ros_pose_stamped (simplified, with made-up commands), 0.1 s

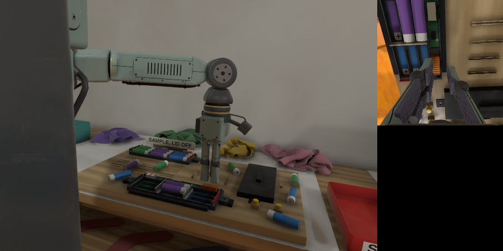R 670 -124 74, 0 0 -100, 99 -14 0, 22. Base. Camera 66 -214 316, 95 25 -20, 26 -96 5
pose: {position: {x: 0.6702, y: -0.1238, z: 0.0739}, orientation: {x: -0.756, y: -0.654, z: -0.001, w: 0.000}}
gripper: {position: 0.0224}
base: {forward: 0.0000, left: 0.0000, turn_left: 0.000}

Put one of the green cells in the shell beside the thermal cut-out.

pose: {position: {x: 0.7158, y: -0.1360, z: 0.0829}, orientation: {x: -0.838, y: -0.546, z: -0.001, w: 0.000}}
base: {forward: 0.0001, left: 0.0000, turn_left: 0.000}
